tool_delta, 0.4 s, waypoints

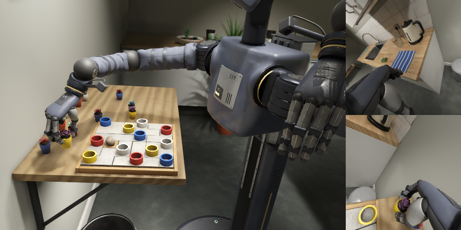R -312 441 721, 0 100 0, -61 0 -79, 30, tips 15 22 125, 24 66 126, 6 68 125, -10 40 60, -21 41 54. L 232 220 403, 0 100 0, 63 0 78, 96, tips 15 12 123, 21 -106 124, 4 -106 125, -13 -107 122, -28 -104 102. Camera 1410, 3 43 90, 100 -6 0

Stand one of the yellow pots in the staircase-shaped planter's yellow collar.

R554459505500500500485t500507499i500496499m500498499r500501499l500500499 L500500500500500500500
